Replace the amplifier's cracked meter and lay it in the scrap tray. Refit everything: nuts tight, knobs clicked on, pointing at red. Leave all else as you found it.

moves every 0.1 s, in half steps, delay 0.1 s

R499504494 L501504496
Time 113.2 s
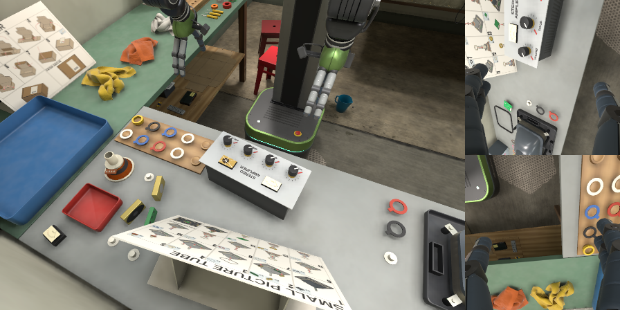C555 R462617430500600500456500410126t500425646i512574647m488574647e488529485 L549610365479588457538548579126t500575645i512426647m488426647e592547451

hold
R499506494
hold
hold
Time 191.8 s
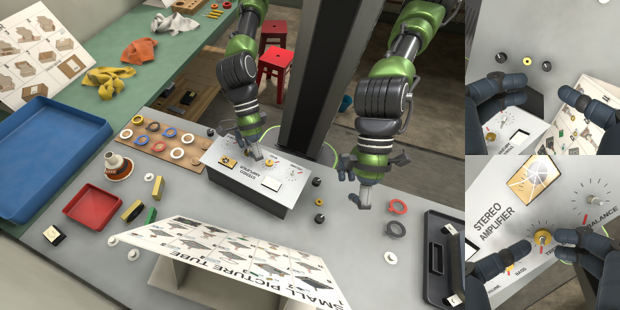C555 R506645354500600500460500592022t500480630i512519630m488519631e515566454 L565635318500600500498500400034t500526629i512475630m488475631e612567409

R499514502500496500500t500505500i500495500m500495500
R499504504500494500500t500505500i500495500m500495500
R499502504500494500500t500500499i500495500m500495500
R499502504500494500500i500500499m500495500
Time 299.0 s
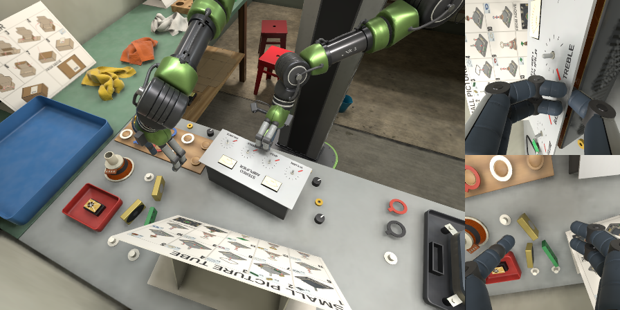C555 R450634343500600500585500447069t500456645i512542646m488542646e495545410 L514642351455552427527585544000t500521647i512514618m488515618e611567407

Lt500499500i500487513m500487513
Lt500499500i500482515m500482515
Li500480513m500480513
L500504503501500498500i500487510m500487510
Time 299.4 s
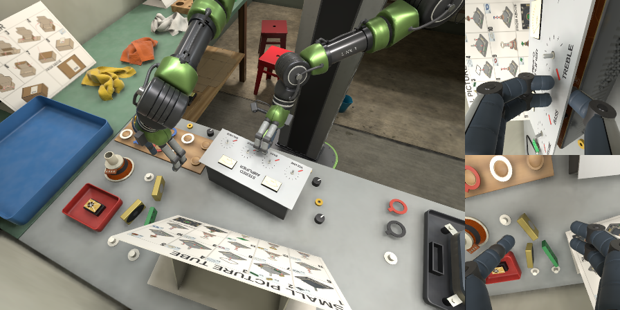C555 R450634343500600500585500447069t500456645i512542646m488542646e495545410 L514641351455552427527586544007t500522648i512498634m488498634e612567407

Li500494507m500494507
Li500497505m500497505
Li500497505m500497505
L499500504m500498503
Li500499502
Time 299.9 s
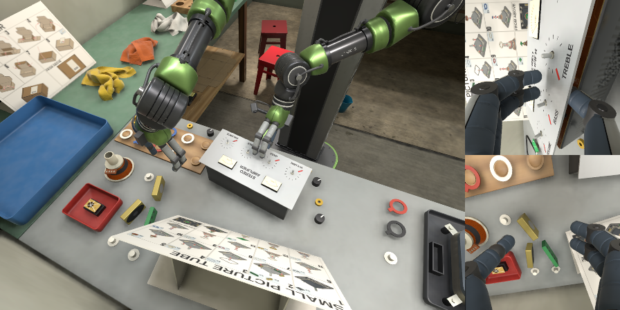C555 R450634343500600500585500447069t500456645i512542646m488542646e495545410 L514642351455552428528585545016t500522648i512489644m488489644e611567407

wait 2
L505502514
L510504523
L517506530
L517508530
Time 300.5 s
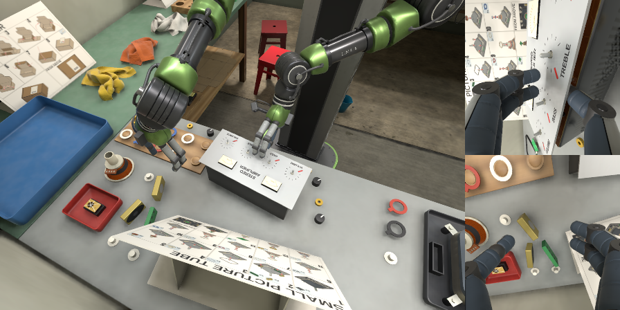C555 R450634343500600500585500447069t500456645i512542646m488542646e495545410 L515642353455552428528585545016t500522648i512489644m488489644e613567407

L517512528
L514514528
L518504533497500500500
L522488541
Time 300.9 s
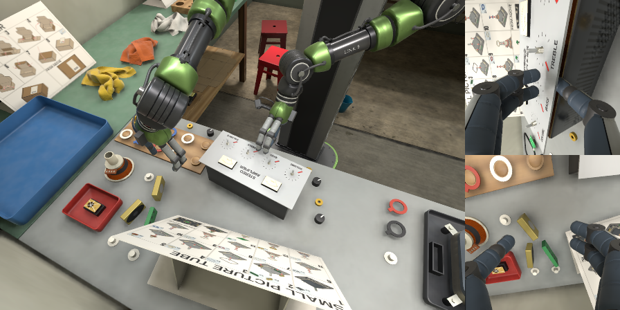C555 R450634343500600500585500447069t500456645i512542646m488542646e495545410 L518644357455552427528585544016t500522648i512489644m488489644e616566408

L520456537492500504500
L513430527490500507500i500500501m500500502
L506424515488500509500
L503438510491500506500i500500502m500500502
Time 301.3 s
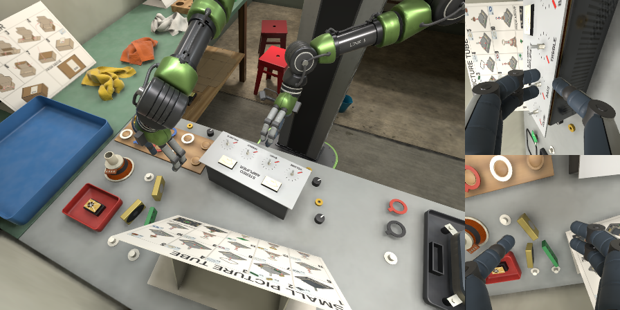C555 R450634343500600500585500447069t500456645i512542646m488542646e495545410 L521636362454548425525588541016t500521648i512489645m488489645e624566408

L501464506
hold
R500500507 L499496502499500502500
hold
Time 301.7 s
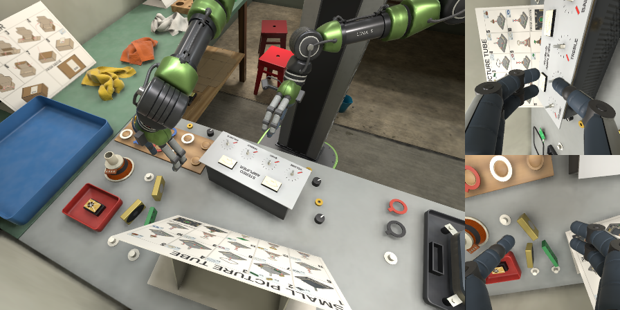C555 R450634343500600500585500447069t500456645i512542646m488542646e495545410 L521629363453545424524589538016t500521648i512488647m488489646e626565408

hold
L499502504
Rt500498501i500502501m500502501
Rt500491502i500510502m500510502
Rt500480502i500520502m500520502
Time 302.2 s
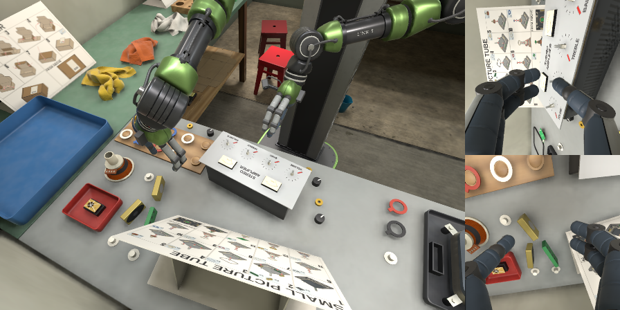C555 R450634344500600500585500447072t500455646i512544647m488544647e495545410 L521629363453545424523589538016t500521648i512489647m488489646e626565408

Rt500478501i500525500m500525500
Rt500480499i500520499m500520499
Rt500487498i500512498m500512498
hold
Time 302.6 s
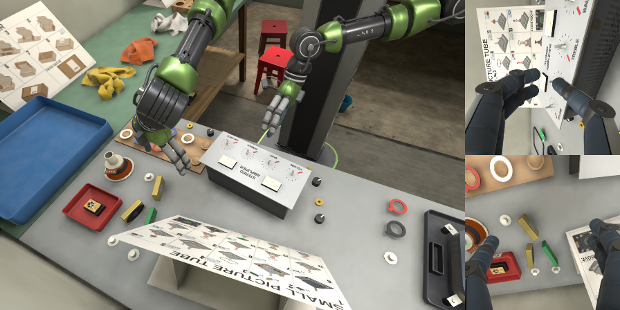C555 R450634343500600500585500447125t500429647i512571648m488571648e495545410 L521629363453545424523589538016t500521648i512489647m488489646e626565408

Rm500502499
hold
R504500511t500509500i500492500m500492500 L509498502501494498500t500515492i500477492m500477493
R509500522t500512500i500488500m500488500 L526492499507484498500t500512482i500479484m500479485
R515502536500498500500t500511500i500489500m500489500 L556492495515468496500m500483486
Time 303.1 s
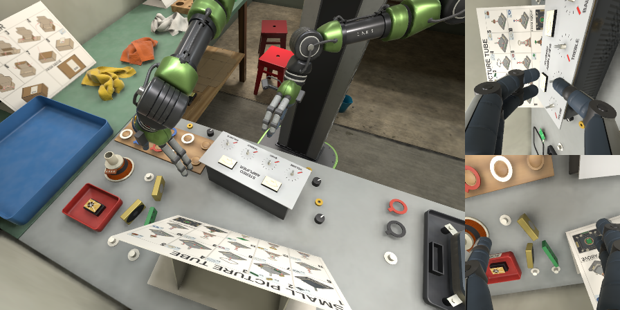C555 R450634344500600500585500447121t500430646i512568647m488568647e495546412 L522629362454545424523589539032t500528644i512479643m488479643e626565408

R521504548500496500500t500510499i500490499m500489499 L586494489524450495500t500499489i500498491m500497491
R529504559500494500500t500511500i500489500m500489500 L611500485532436494500t500501500i500497500m500497500
R534506568500494500500t500511500i500489500m500488500 L625502483536426492500t500489495i500508497m500507497
R537506575500494500500t500512500i500488500m500488499 L620502482539418494500t500494497i500504498m500504498
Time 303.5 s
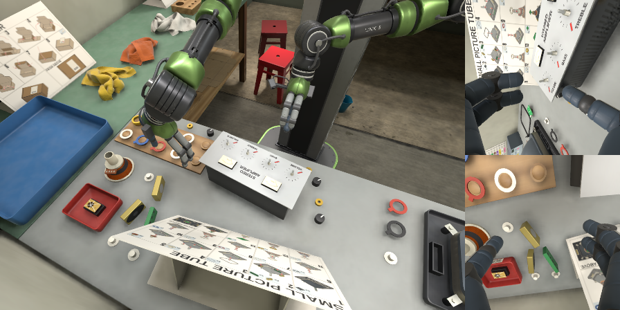C555 R454634351500600500586500449092t500444646i512554647m488554647e500555423 L537628360478558421511582557044t500531631i512470632m488470632e631564411

R538508580500494500500t500511497i500489496m500488495 L603502482543410499500t500486492i500511495m500512495
R539506581500494500500t500511492i500489491m500488489 L571500485547402507500t500503502i500498501m500499501
R539508581501494498500t500513486i500487485m500487486 L537500490550394517500
R539508581501494498500t500512487i500489488m500489489 L512498494549390524500
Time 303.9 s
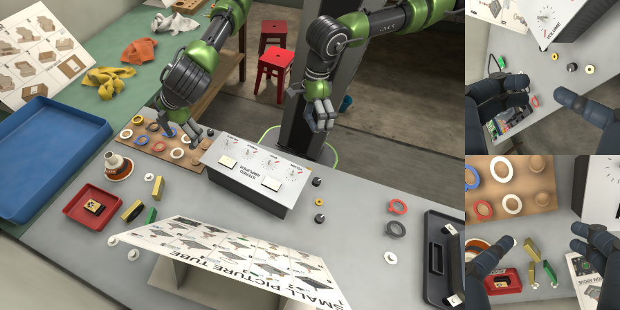C555 R460635364499600500588500452061t500459641i512538641m488537639e507562439 L555629357515577438476564573029t500523628i512477629m488477629e627565415

R539508581501492498500t500511492i500491493m500497495 L499498494549388529500t500503501
R540508584500492500500t500503496i500497497m500498498 L499498494541388535500m500499500
R540508584500492500500t500502498i500497499m500497499 L501498496531390545500
R535512583500494500500t500503499m500498499 L503502500519390552500
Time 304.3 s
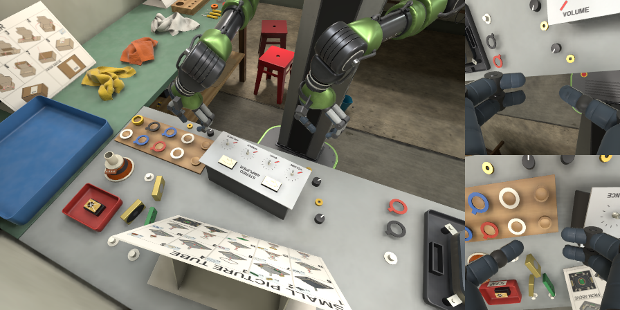C555 R467636378500600500590500456042t500470630i512528631m488530631e513566454 L556629356528593478423536553038t500528630i512473631m488473631e621566416

R528518580500494500500t500506498i500497499m500497499 L504510501515390554500
R516528579t500501500i500499500m500499500 L503540502511404548500
R503536577500496500500 L502582501508428536500
R486546569500496500500t500498501 L500618503503458520500
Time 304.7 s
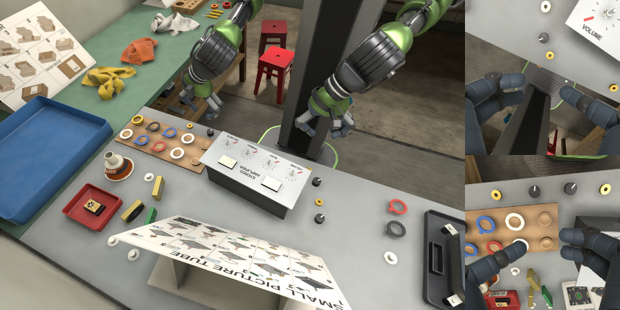C555 R472639391500600500591500459036t500473629i512526630m488527630e518567466 L556632356506600499400506498038t500528630i512473631m488473631e626564425

R469554559 L500638503
R457560548i500501500 L499640502498494503500
R450564540 L499638504
R448564536 L499618504
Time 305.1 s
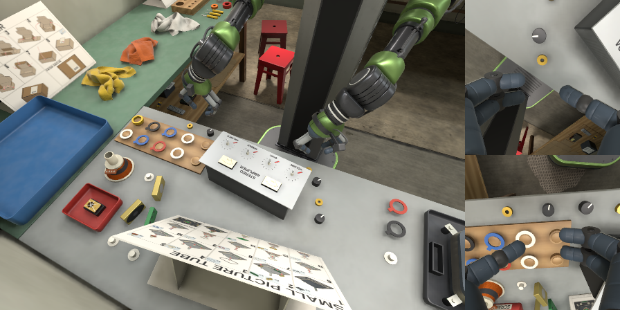C555 R467648400500600500592500460038t500472629i512527630m488527630e519567469 L556654356500600501401500485038t500528630i512473631m488473631e622565421

R447564538 L501592506
R448562536 L500560503
R452560534
R460556527
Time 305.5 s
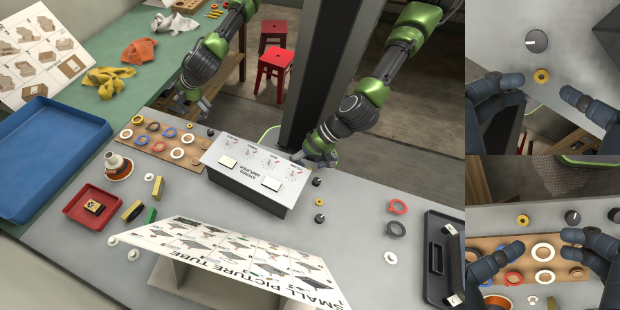C555 R458659406500600500592500460038t500472629i512527630m488527630e517567465 L556670356500600500401500485038t500528630i512473631m488473631e618566416

R468554523
R476546515
R486540512
R494530505
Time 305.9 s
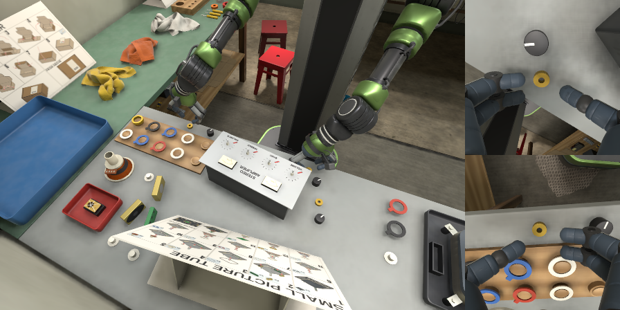C555 R453667409500600500592500460038t500472629i512527630m488527630e514566461 L556670356500600500401500485038t500528630i512473631m488473631e618566416

hold
hold
hold
hold
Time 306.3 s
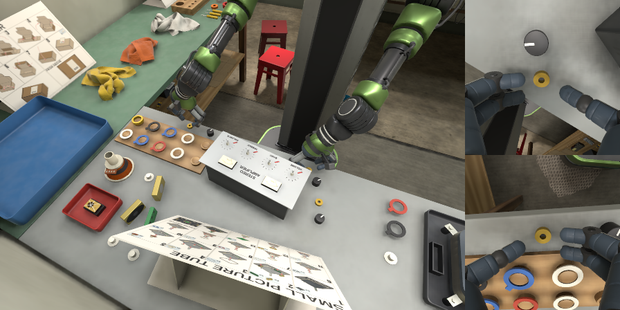C555 R452670409500600500592500460038t500472629i512527630m488527630e513566460 L556670356500600500401500485038t500528630i512473631m488473631e618566416

hold
hold
R498504503
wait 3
R499516502t500504500i500496500m500496500 L499514504t500496500i500504500m500504500
R498528499t500505500i500495500m500495500 L499528504t500495500i500505500m500505500
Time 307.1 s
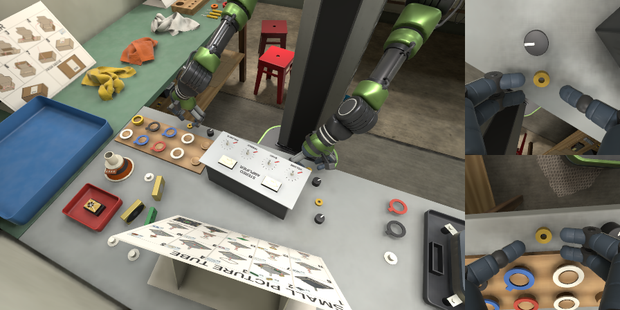C555 R452670410500600500592500460038t500472629i512527630m488527630e512566459 L556670356500600500401500485038t500528630i512473631m488473631e618566416

R498536499t500505500 L499536504t500495500i500505500m500505500
R498534499t500505500i500495500m500495500 L498534503t500495500i500505500m500505500
R499522502t500505500i500495500m500495500 L498522503t500495500i500505500m500505500
R500512503498500499500t500505500i500495500m500495500 Lt500495500i500505500m500505500
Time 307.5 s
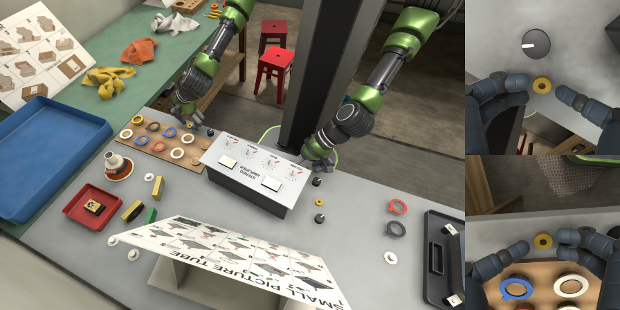C555 R452676409500600500592500460025t500479629i512521630m488521630e509566455 L556675356500600500401500485025t500521630i512479631m488479631e616566413

Rt500505500i500495500m500495500 Lt500495500i500505500m500505500
Rt500504500i500495500m500495500 Lt500495500i500505500m500505500
Rt500504500i500495500m500495500 Lt500495500i500505500m500505500
Rt500504500i500495500m500495500 Lt500500499i500499500m500505500
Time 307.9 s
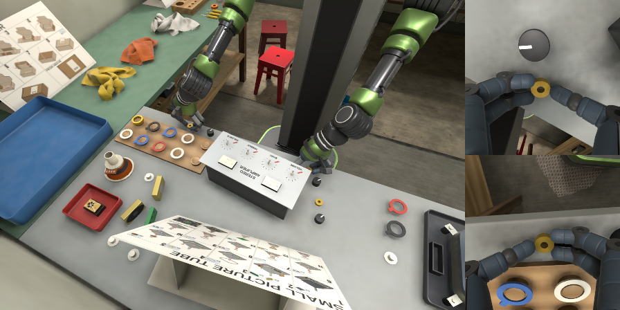C555 R452676409500600500592500460014t500484629i512515630m488515630e509566456 L556676356500600500401499485014t500516630i512484631m488485631e616566413

Rt500501500i500499500m500499500 Lt500497498i500502499m500501499
Rt500503498i500498499m500498499 Lt500494496i500504497m500503497
R498498503t500506496i500496497m500496497 L499496502m500502498
R499488502 L499486502t500495498i500504498
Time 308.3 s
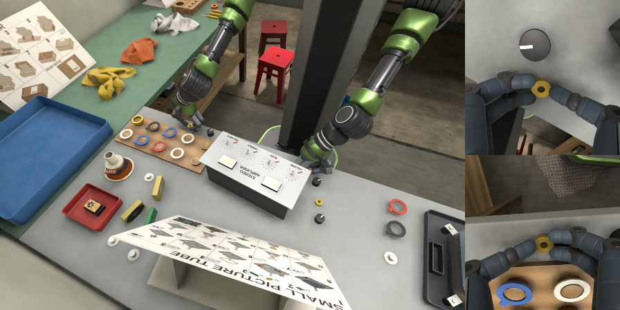C555 R452676409500600500592500460013t500485629i512515631m488514631e509566456 L556676356500600500401500485013t500515629i512484631m488486631e616566413

R499470502t500507497i500495497m500495497 L499470502m500503498
R504452501 L500452503i500505498
R520430490t500505498i500494497m500494497 L499426504t500496498
R540416477 L499404504
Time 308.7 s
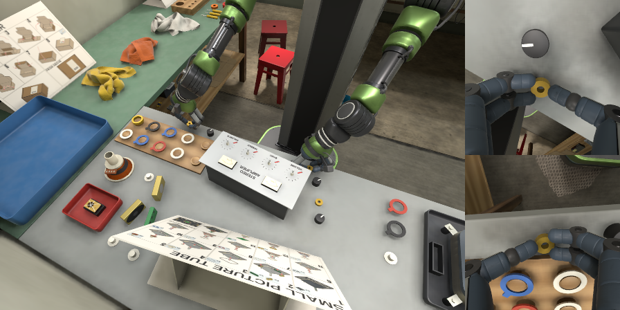C555 R452671409500600500592500460011t500487628i512515631m488515631e513566460 L556671356500600500401499485013t500515629i512484631m488486631e619566417

R558408466 L498386503
R570406460 L498380499m500504498
R578406456 L502382484501494498500t500495498i500506497
R580408450501494498500 L507390463501488498500t500495497m500505497
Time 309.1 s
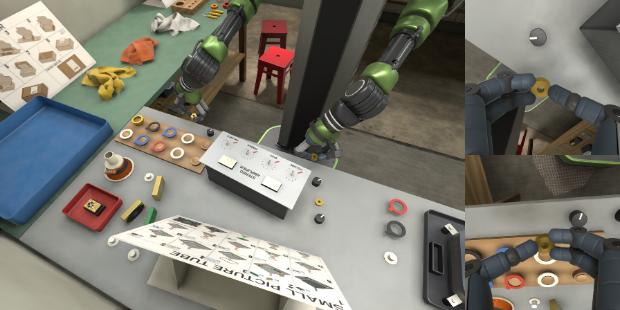C555 R462655403499600500592500460011t500486628i512515631m488515631e518567468 L556651356499600500401499485013t500515629i512484631m488486630e625564424

R581418441501480498500 L516416432501476498500
R583430432501462498500 L521444408500468500500i500507497
R584450420500436497500 L525470389498462499500t500495498
R582468409500412497500 L526482382498462499500
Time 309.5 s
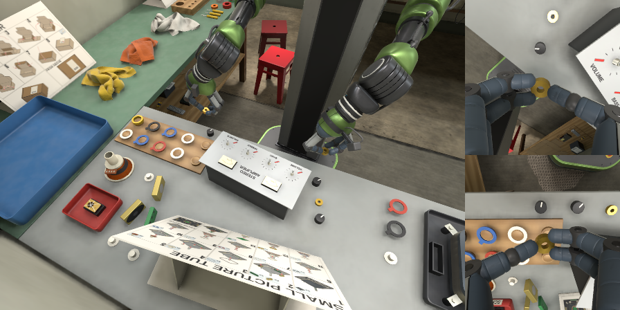C555 R476641393499600500596501473011t500486628i512515631m488515631e519567470 L559638344499600500404499472012t500514628i512484631m488486630e620565422

R580482402498394499500 L526488385498462499500
R577490400498384499500 L524490394498466499500
R577494400498380499500 L519492414498472499500
R576496402498380499500 L514494438498478499500
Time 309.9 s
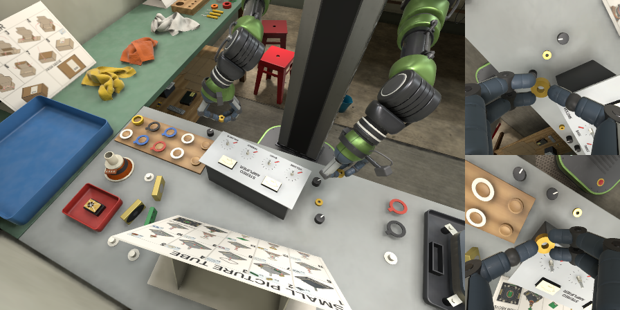C555 R489637376500600501595500532011t500486628i512515631m488515631e518567467 L563636325500600500412500452012t500514629i512484631m488486630e613566412

R574496403498384499500 L508496466
R568496409496392499500 L504498485
R555496426496412499500
R541498445496436499500
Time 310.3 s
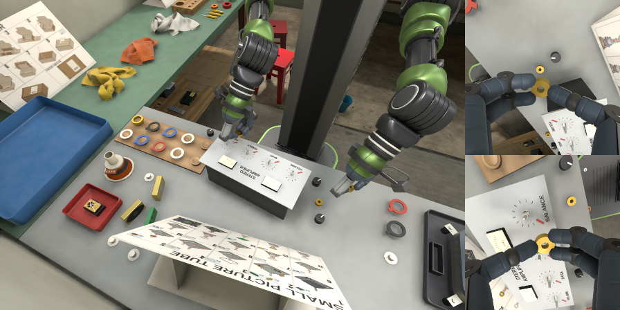C555 R502636360500600501555499584011t500486628i512515631m488515631e517566460 L565635318500600500416500445012t500514629i512484631m488486630e612567409

R523498470497462498500
R510500487498482499500t500504499m500493496
Li500507496
hold
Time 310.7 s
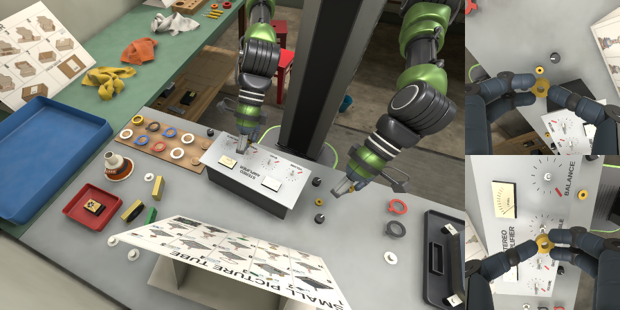C555 R506636354500600500535500594011t500486629i512515631m488514631e517566458 L564635318500600500416500445012t500514629i512484631m488486630e612567409

R500502503498500499500
hold
hold
R499520502
